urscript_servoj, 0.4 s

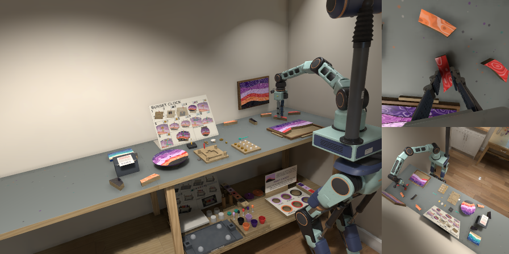R joints 29 67 38 52 -37 70 -18, 679 -157 38, 0 0 -100, 34 -94 0, 29. Torso joints 363. Base. Camera -758 1149 648, 88 -35 -33, -40 -91 -11
servoj([0.5109, 1.1748, 0.6648, 0.9132, -0.6472, 1.2208, -0.3168])
rq_move(202)
set_torso([0.363])
set_base([0.000, 0.000, 0.0000])

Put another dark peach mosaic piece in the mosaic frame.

servoj([0.5114, 1.1457, 0.6650, 0.9076, -0.6263, 1.2583, -0.2925])
rq_move(255)
